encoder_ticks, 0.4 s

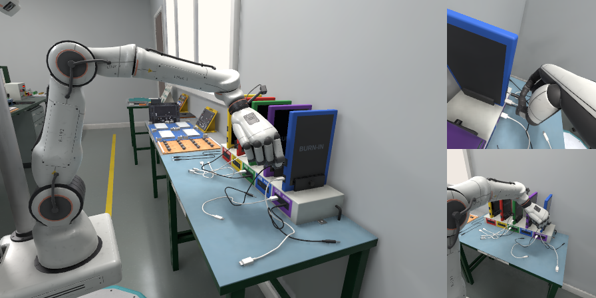R joints 5 7 95 -64 80 91, 634 -188 167, 33 -4 -94, -15 -99 -1, 0, tips 24 62 154, 26 82 156, 9 64 89, -15 61 79, -32 59 72. Torso joints 272. Base. Camera 150 -748 452, 47 83 -30, 88 -48 2
2104,2129,3132,1317,2956,3078,0,24,62,154,26,82,156,9,64,89,-15,61,79,-32,59,72,272,0,0,2048

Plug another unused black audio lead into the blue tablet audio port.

2104,2133,3124,1317,2959,3073,0,26,71,148,28,71,151,9,64,89,-15,62,79,-31,59,73,272,0,0,2048
